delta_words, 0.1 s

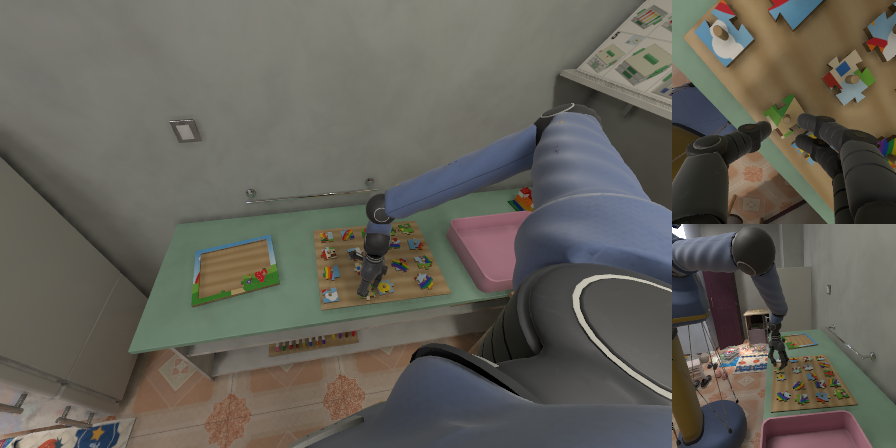R 119 842 508, -1 100 0, 54 1 84, 32, tips 0 -28 176, 15 27 178, -15 27 178. Base. Head -31 45. Camera 900, 0 71 70, 100 0 0

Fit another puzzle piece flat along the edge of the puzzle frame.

R right 1 down 8 away 2 close 10t500505500i500494500m500495500 B500500500
